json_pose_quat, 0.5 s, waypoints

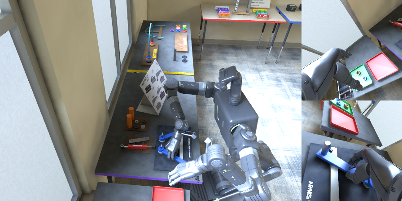R 409 81 36, -2 2 -100, 68 73 1, 22, tips 15 26 125, 23 63 125, 6 63 125, -10 43 56, -22 42 51. L 451 460 371, 0 0 -100, -98 21 0, 96, tips 15 12 123, 21 -106 124, 4 -106 125, -13 -107 122, -28 -104 102. Base. Camera 664 1043 1313, -8 -77 -63, -99 10 0
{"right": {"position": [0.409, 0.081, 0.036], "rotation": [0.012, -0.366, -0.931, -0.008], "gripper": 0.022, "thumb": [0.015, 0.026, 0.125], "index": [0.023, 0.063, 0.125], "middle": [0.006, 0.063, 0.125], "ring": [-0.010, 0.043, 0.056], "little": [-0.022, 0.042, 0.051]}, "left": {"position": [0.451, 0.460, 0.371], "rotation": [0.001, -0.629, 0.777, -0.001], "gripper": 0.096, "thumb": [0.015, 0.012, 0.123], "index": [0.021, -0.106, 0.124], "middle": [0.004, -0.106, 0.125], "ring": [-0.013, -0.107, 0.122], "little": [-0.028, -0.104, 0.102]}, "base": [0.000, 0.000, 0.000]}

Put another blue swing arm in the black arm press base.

{"right": {"position": [0.413, 0.084, 0.035], "rotation": [0.003, -0.386, -0.922, -0.004], "gripper": 0.008, "thumb": [0.018, 0.058, 0.114], "index": [0.021, 0.046, 0.119], "middle": [0.005, 0.048, 0.119], "little": [-0.021, 0.041, 0.052]}, "left": {"position": [0.451, 0.461, 0.371]}}
